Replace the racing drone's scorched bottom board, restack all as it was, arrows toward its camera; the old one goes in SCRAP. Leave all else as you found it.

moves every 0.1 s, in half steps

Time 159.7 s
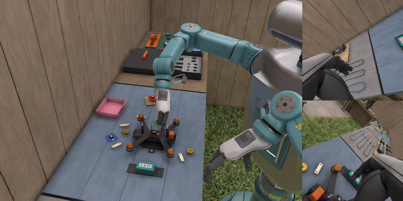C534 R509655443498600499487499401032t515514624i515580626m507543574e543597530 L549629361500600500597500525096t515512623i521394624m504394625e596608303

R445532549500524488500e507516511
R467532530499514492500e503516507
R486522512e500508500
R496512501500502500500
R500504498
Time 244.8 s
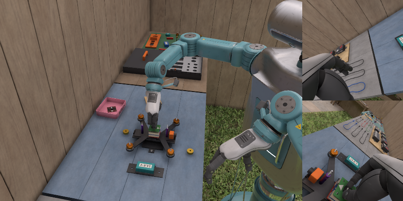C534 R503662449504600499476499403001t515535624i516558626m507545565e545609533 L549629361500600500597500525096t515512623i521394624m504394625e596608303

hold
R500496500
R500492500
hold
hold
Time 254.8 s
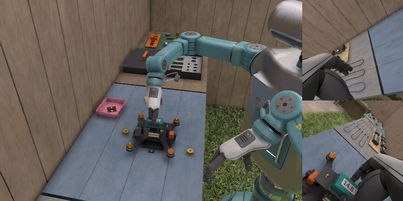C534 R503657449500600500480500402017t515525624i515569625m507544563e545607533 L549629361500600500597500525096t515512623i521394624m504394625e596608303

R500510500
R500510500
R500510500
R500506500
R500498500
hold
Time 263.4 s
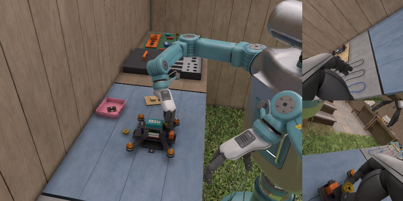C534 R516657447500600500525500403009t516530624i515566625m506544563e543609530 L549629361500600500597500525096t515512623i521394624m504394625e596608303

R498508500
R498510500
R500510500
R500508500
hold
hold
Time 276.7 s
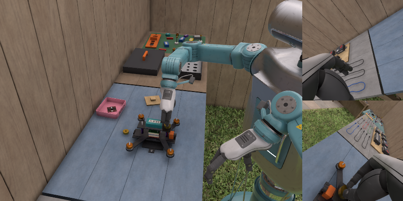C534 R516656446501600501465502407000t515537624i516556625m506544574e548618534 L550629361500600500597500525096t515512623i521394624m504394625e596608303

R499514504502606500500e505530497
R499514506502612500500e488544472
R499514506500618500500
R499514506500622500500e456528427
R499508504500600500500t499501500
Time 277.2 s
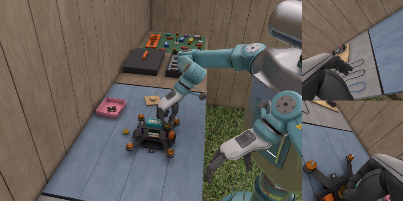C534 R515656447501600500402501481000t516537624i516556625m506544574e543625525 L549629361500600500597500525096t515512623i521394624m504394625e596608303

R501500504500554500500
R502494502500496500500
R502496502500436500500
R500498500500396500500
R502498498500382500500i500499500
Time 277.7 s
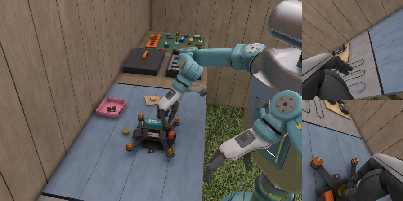C534 R516656447502600502416503445000t515538624i516557626m506544574e545624529 L549629361500600500597500525096t515512623i521394624m504394625e596608303

R500498498498384500500
R500498498496388499500t500499500
R500498498496388499500
R500498498498386500500
R502498498500392500500
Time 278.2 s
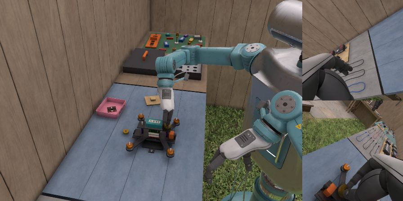C534 R516656447500600502504502400000t515537624i516556626m506544574e547621532 L549629361500600500597500525096t515512623i521394624m504394625e596608303

R502498498498430500500
hold
hold
hold
R500502500502450500500
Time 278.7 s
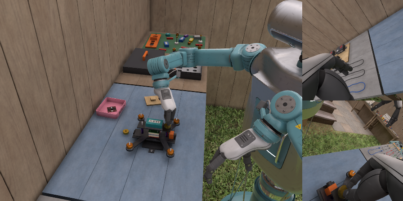C534 R516656447500600502528502404000t515537624i516556626m506544574e544622527 L549629361500600500597500525096t515512623i521394624m504394625e596608303

R500502498502402500500
R500500498500380500500
R502500500500386500500e456484413
R502506500502428500500
R500514500502480500500e493488489
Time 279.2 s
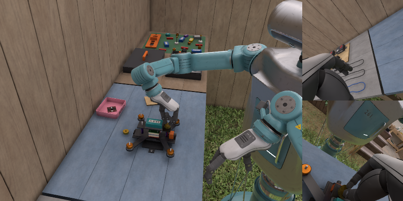C534 R516656446499600501590502457000t515537624i516555625m506544574e534621509 L549629361500600500597500525096t515512623i521394624m504394625e596608303

R500514500502544500500e515496538
R498514502502594500500e536510576
R496514501500618502500i500502501e550516592
R495514503500624502500t501501500
R495514503500620500500i499503501
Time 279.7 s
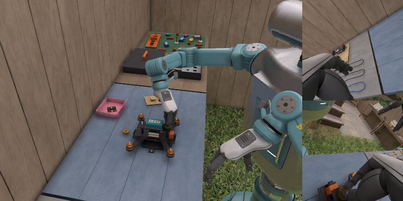C534 R516656446499600502525503403000t515538624i517554625m506544574e542621525 L550629361500600500597500525096t515512623i521394624m504394625e596608303

R495514503500614500500i499504501
R495514503500608500500
R497514506500604500500e520490527
R497514506500602500500i499505501e507494509
R497514506500606500500e490508486
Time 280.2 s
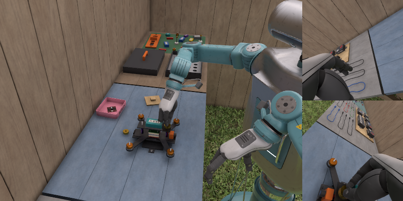C534 R516656446501600502435502424000t515538624i516555625m506544575e548619534 L549629361500600500597500525096t515512623i521394624m504394625e596608303

R499514504500612500500e473522462
R499514504500618500500i499505501e457528433
R499512504500610500500t500499500
R499502504500570500500
R500496502500516500500
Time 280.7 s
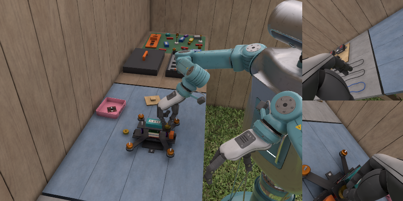C534 R515656447501600501400502494000t515538624i516557626m506544575e539624520 L549629361500600500597500525096t515512623i521394624m504394625e596608303

R500494502500452500500
R502496500500406500500i500500501
R502498498500388500500i500497500
R500500498500386500500
R500500498498390498500
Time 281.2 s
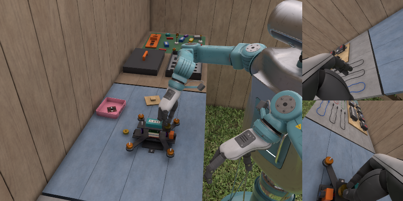C534 R516656447501600503439503421000t515538624i516557626m506544575e547620533 L549629361500600500597500525096t515512623i521394624m504394625e596608303

R500498498498394498500i500499499
R500498500498394500500
R500498500498390500500
R502500500498388498500
R502500498500382498500
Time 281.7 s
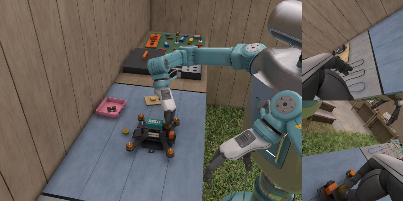C534 R516656447500600502533502406000t515537624i516556625m506544575e543621528 L549629361500600500597500525096t515512623i521394624m504394625e596608303

R502500498500378500500e448496414
R502500500500378500500
R502502502500400500500
R502512500502446500500
R500518500502506500500
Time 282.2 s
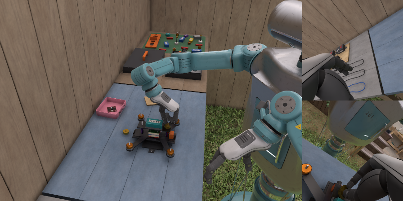C534 R516656446499600501590501456000t516537624i516556625m506544575e534620509 L549629361500600500597500525096t515512623i521394624m504394625e596608303

R498512502502568502500
R498514502502608502500
R498514502500622500500i500499500
R498514502500622500500t500501500
R497514504500618500500
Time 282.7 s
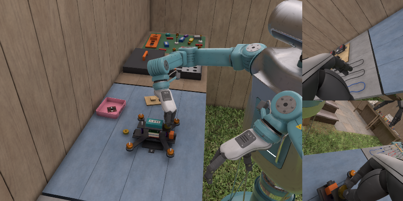C534 R516656446499600503516503401000t515537624i516556625m506544575e543622527 L549629361500600500597500525096t515512623i521394624m504394625e596608303

R497514504500612500500
R497514504498606500500t501501500
R499514504498602500500i500499500e515488520
R499514504498602500500
R499514504500606500500
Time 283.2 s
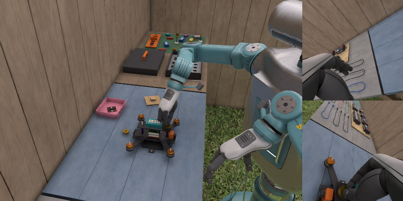C534 R515656446500600502430502429000t515538624i516557626m506544575e548619534 L549629361500600500597500525096t515512623i521394624m504394625e596608303

R499514504500614500500i500498500
R500514502498620500500
R502508502498596502500
R502498502500550502500
R500494500500488500500e503488510
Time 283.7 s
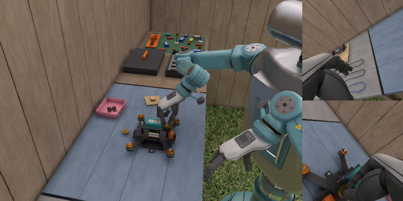C534 R515656447502600501400502493000t515538624i516556626m506544575e539625520 L549629361500600500597500525096t515512623i521394624m504394625e596608303

R500496498500428500500i501498498
R502498498500394500500i500500499
R502498500498388500500i500501500
R500498498498390500500t500499500
R500498498498392500500
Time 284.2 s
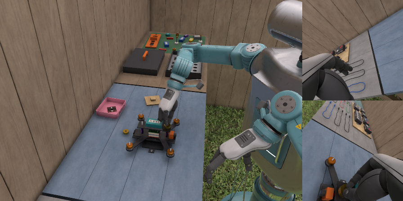C534 R516656447501600503445503416000t515538624i516556625m506544575e548619534 L549629361500600500597500525096t515512623i521394624m504394625e596608303

R500498500498392500500
R500498500498392500500
R502500498498390498500
R502500498500386498500
R502500498500380500500e450502422
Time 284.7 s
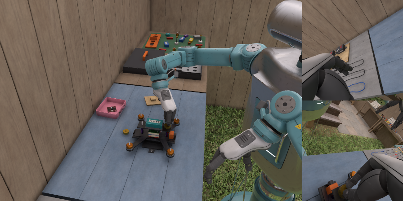C534 R516656447499600502542502409000t515537624i516556626m506544575e542621526 L549629361500600500597500525096t515512623i521394624m504394625e596608303

R502500500500378500500
R502500502500382500500
R502508500502418500500
R500516500502468500500
R500514502502532500500
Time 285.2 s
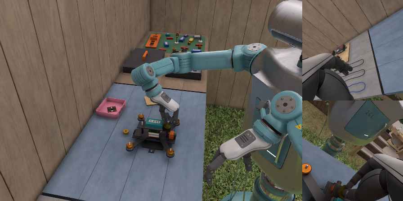C534 R516656446499600500589501454000t515537624i516554625m506544575e534621509 L549629361500600500597500525096t515512623i521394624m504394625e596608303

R498514502502586500500i500501500
R496514501502616502500i499502501
R495514503502624502500t500501500i499503501
R495514503500620502500
R495514503500616500500
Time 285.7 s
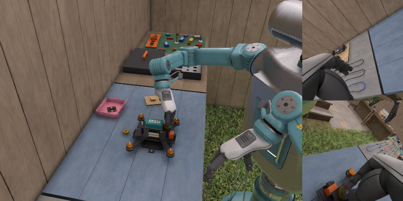C534 R516656446499600502508502400000t515538624i516554625m506544575e544622528 L550629361500600500597500525096t515512623i521394624m504394625e596608303

R495514503500610500500i499504501
R497514504500604502500e523486534
R499514506500600502500e510490516
R499514506500604500500i499505501e493504491
R499516506500610500500e477518466
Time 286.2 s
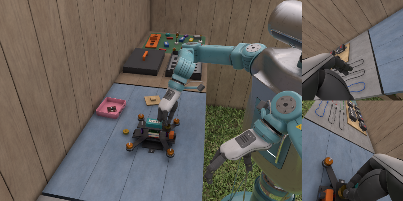C534 R516657446501600502424502435000t515538624i516555625m506544575e548619534 L549629361500600500597500525096t515512623i521394624m504394625e596608303

R499516504500616500500
R499514504500616500500
R499506504500580500500t500499500
R501496504500528500500i499505501
R502496502500464500500
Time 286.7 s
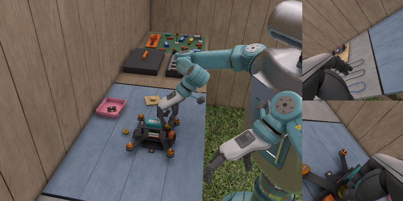C534 R515656447502600501400502490000t515538624i516558626m506544575e539624520 L549629361500600500597500525096t515512623i521394624m504394625e596609303

R500498500500412500500i499502501
R502498498500388500500i500499500
R502498498498388500500i500497500
R498496498498420502500
R498496498498464502500i500497499
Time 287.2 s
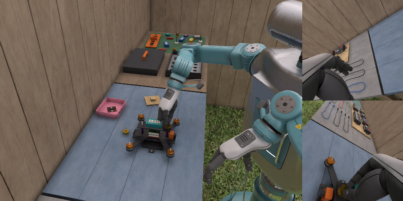C534 R515656447500600502439502421000t515538624i516557626m506544575e548620534 L549629361500600500597500525096t515512623i521394624m504394625e596608303

hold
R500500500
R500502500498500500500
R500502500498470498500
R502500498500428498500e498490500
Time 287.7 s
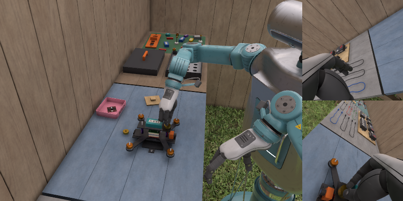C534 R516656447501600502453502412000t515538624i516555625m506544575e549620535 L549629361500600500597500525096t515512623i521394624m504394625e596608303

R500498498498402498500
R500498498498392500500
R502500500498388500500
R502500500500384500500
R502500500500380500500e447500416
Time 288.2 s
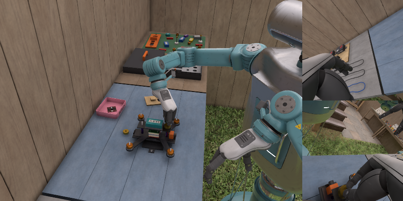C534 R516656447500600501549501413000t515538624i516555625m506544575e541621525 L549629361500600500597500525096t515512623i521394624m504394625e596608303

R502500500500378500500
R502502500500392500500e459488417
R502510500500436500500
R500516500500492502500
R500514502502556502500
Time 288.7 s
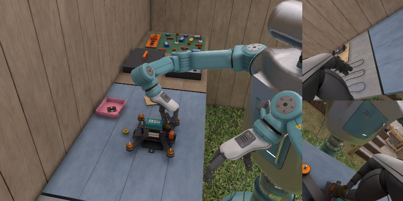C534 R516657446499600500587501450000t515537624i516555625m506544575e534620510 L549629361500600500597500525096t515512623i521394624m504394625e596608303

R498512500502602500500i500501500
R496512501502620498500
R496512501502622498500t501501500
R498512502500618500500i500501501
R497512504500614500500
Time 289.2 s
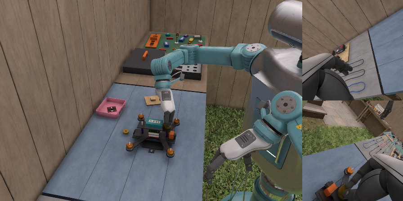C534 R516657446500600502500502400000t515538624i516555625m506544575e545620530 L549629361500600500597500525096t515512623i521394624m504394625e596609303

R499512504500608500500
R497514504500602500500i499502501e519490523
R499514504500602500500e503496505
R499514504500606498500
R499514504500612498500
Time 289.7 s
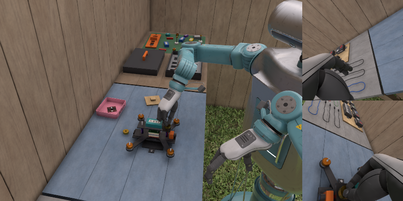C534 R515657446502600500419502441000t515538624i516554626m506544575e547619533 L549629361500600500597500525096t515512623i521394624m504394625e596609303

R499514504500618498500i499503500
R501510504500604500500
R502500502500560500500
R502494502502502500500i499504501
R502494500500440500500
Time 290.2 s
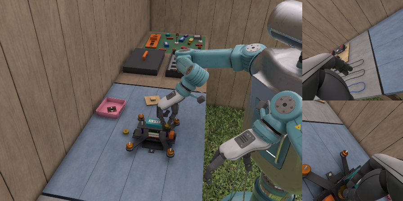C534 R515656447502600500401502485000t515538624i516558626m506544575e540623521 L549629361500600500597500525096t515512623i521394624m504394625e596609303

R502498498500400500500i500499500
R502498500498388500500
R500498500498388500500
R500498498496392499500
R500498498496394499500e500490502
